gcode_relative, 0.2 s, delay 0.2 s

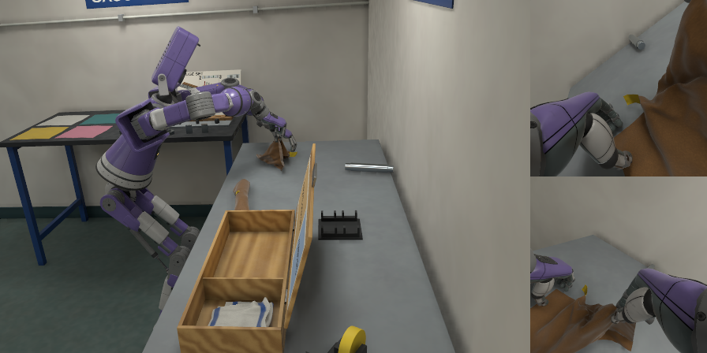R 592 -13 996, -3 17 -98, 99 14 0, 0, tips 14 43 126, 16 54 126, 7 45 63, -10 43 56. L 605 148 882, 0 0 -100, -100 0 0, 44, tips 15 -17 124, 21 -76 126, 4 -77 125, -12 -77 122. Base. Camera 795 -2041 1628, -12 92 -37, 99 11 -6

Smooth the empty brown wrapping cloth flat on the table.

T2 G91 G1 X0.2 Y-0.1 Z-1.2 A0.0 B0.0 C0.0 S44.1
